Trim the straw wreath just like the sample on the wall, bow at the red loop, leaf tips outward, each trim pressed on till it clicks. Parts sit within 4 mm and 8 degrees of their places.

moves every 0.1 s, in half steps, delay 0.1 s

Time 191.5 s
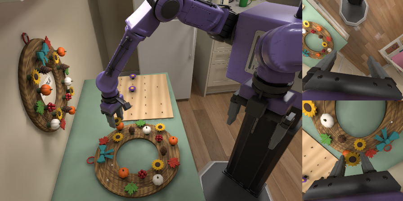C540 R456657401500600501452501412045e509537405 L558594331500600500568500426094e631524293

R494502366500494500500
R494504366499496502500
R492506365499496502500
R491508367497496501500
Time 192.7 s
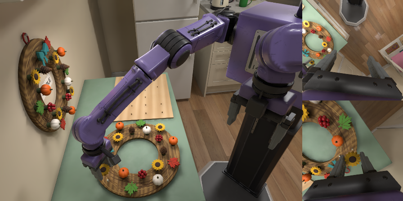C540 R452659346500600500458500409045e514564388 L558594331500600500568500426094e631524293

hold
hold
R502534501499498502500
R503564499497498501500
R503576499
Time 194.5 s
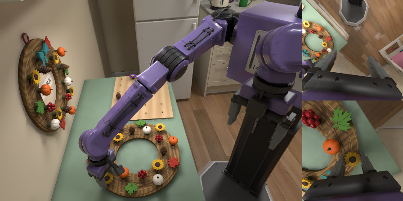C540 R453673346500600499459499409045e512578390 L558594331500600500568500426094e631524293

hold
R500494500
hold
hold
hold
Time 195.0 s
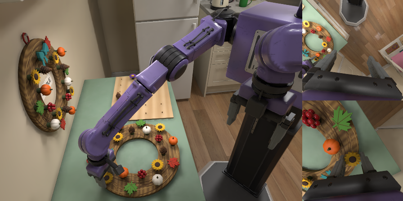C540 R452673346500600499458499409045e512577389 L557594331500600500568500426094e631524293

R500500500
R500502500500500500514
R500502500500500500513
hold
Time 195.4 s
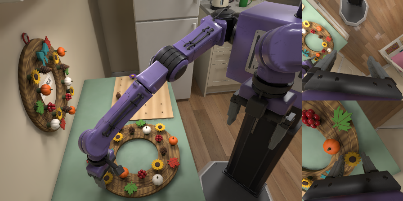C540 R452673346500600500459500409059e512578390 L557594331500600500568500426094e631524293

hold
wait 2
R499470502
R500440509
R498418538
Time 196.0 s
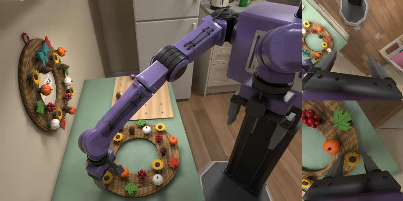C540 R452672346500600500458499409058e512577389 L557594331500600500568500426094e631524293

R499424572500500500488
R496448606e504392514
R495474626e495416527
R492494636
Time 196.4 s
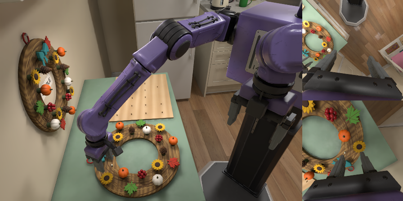C540 R452659356499600499459498409046e513556389 L558594331500600500568500426094e631524293

R492500636
R494500637
R494500637
R494498637
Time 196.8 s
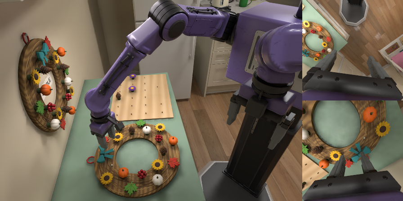C540 R451658381499600499459499409046e510545397 L557594331500600500568500426094e631524293

R494500637
R492500636
R492500636
R493500634
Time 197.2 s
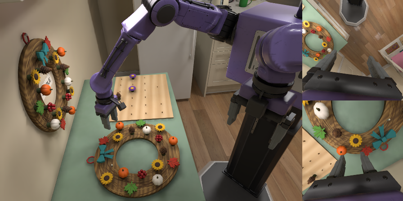C540 R450658406499600499459499409046e505539409 L558594331500600500568500426094e631524293

R493500634
R493500634503500499500
R493502634
R493510634e482510569
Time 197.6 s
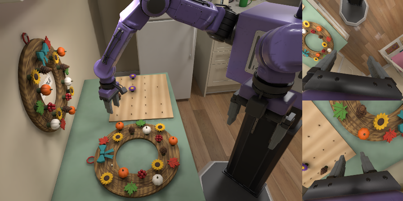C540 R449658431500600499459499409046e501537424 L558594331500600500568500426094e631524293

R493518634
R492522631
R494524628
R494518610
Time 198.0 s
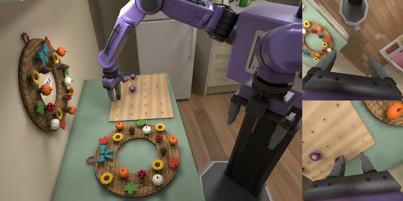C540 R448660455500600500459500409046e497540438 L558594331500600500568500426094e631524293

R497510584
R497504548
R498500521
hold
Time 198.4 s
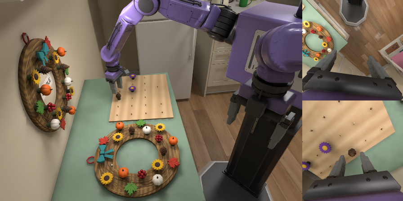C540 R447663472500600500459500409046e496544448 L557594331500600500568500426094e631524293

hold
hold
hold
hold
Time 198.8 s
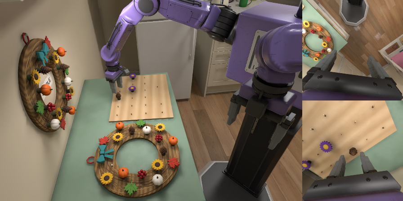C540 R447663472500600500459500409046e496544449 L557594331500600500568500426094e631524293

hold
R502524496
R500550496
R499562497
R498556499
